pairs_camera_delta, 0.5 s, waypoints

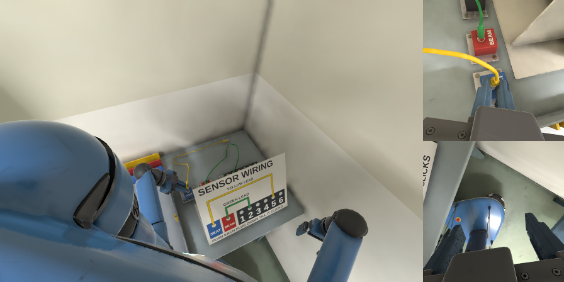R 383 370 657, 0 63 77, 88 37 -31, 94. L -129 227 840, 66 45 60, 4 78 -63, 12. Base. Head 29 51. Camera 874, 0 -63 -77

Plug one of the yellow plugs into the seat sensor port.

R: position x=+0 y=+0 z=+0 | L: position x=-1 y=+8 z=+10 grip=-12 | base forward=+0 left=+0 turn_left=+0.0
